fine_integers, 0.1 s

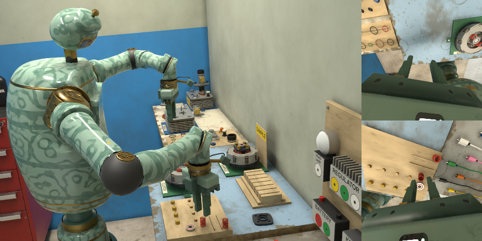R 403 -307 918, 1 0 -100, 50 -86 1, 27. L 388 221 1045, 0 0 -100, -34 -94 0, 45. Base. Camera 242 -1300 1519, 11 94 -31, 99 -14 -7
40335,-30669,91782,30280,8150,144,2706,38791,22116,104466,-30915,5472,15,4531,0,0,0

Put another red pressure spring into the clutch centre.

40167,-30447,91007,30261,8041,203,2706,38796,22140,104457,-30916,5471,19,4531,13,10,2
